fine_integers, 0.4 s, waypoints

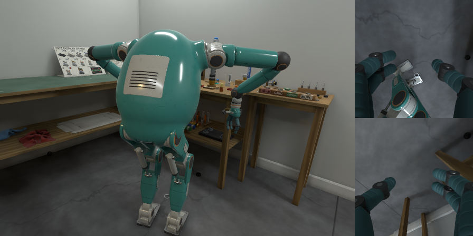R 294 -359 589, -2 -1 -100, 84 54 -2, 55, tips 0 -37 145, 12 36 147, -12 35 147. L 298 361 590, -1 0 -100, 84 -55 -1, 54, tips 0 36 146, 12 -35 147, -12 -35 147. Base. Camera -993 -399 1074, 90 29 -32, 32 -95 3
29387,-35913,58947,-14932,-27435,243,5530,0,-3675,14550,1151,3592,14659,-1151,3537,14682,29828,36126,58972,-27546,-14941,137,5413,0,3630,14575,1152,-3452,14671,-1151,-3533,14715,0,0,0

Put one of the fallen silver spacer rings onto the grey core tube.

29588,-35936,49545,-14940,-27437,246,5576,0,-3702,14553,1152,3625,14663,-1152,3570,14686,29952,36161,49504,-27565,-14965,122,5435,0,3655,14577,1152,-3429,14690,-1152,-3509,14715,0,0,0
